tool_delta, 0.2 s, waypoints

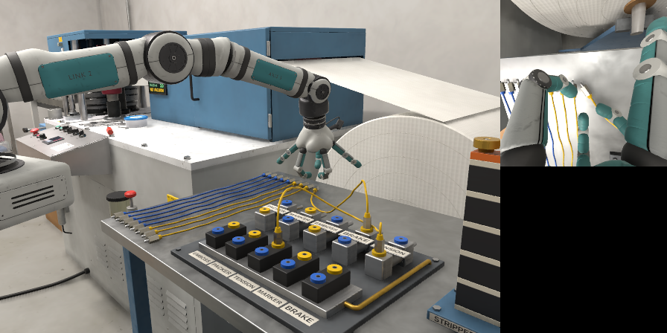R 177 333 1157, 7 97 24, -29 25 -92, 41, tips 0 -29 132, 113 -36 129, 16 23 133, -17 23 133, -113 -37 129. Base. Camera 1189, -1 26 97, 100 3 0

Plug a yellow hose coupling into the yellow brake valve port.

R499500511500500500501t500501500i500500500m500500500r500500500l500500500 B500500500
